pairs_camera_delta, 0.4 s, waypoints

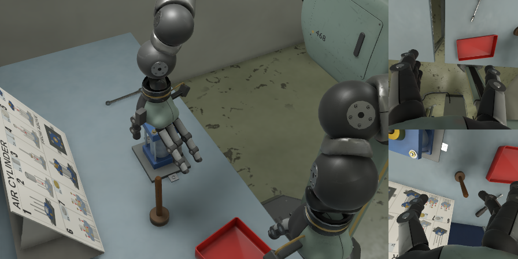R -86 37 1039, -6 75 66, 78 45 -44, 103, tips 0 -62 145, 23 102 129, 0 59 147, -23 102 129. L 170 219 710, -3 69 72, -47 -65 60, 126, tips 0 76 145, 23 -74 147, 0 -74 147, -23 -74 147. Base. Camera 996, 4 -69 -72

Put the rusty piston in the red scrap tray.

R: position x=+5 y=+44 z=-23 rotation rx=-3.3 ry=-2.3 rz=-0.9 grip=-26 thumb thumb_x=+0 thumb_y=+11 thumb_z=+0 index index_x=+0 index_y=+0 index_z=+0 middle middle_x=+0 middle_y=-17 middle_z=+0 ring ring_x=+0 ring_y=+1 ring_z=-1 | L: position x=+0 y=-1 z=+0 rotation rx=-0.1 ry=+0.0 rz=+0.0 | base forward=+0 left=+0 turn_left=+0.0
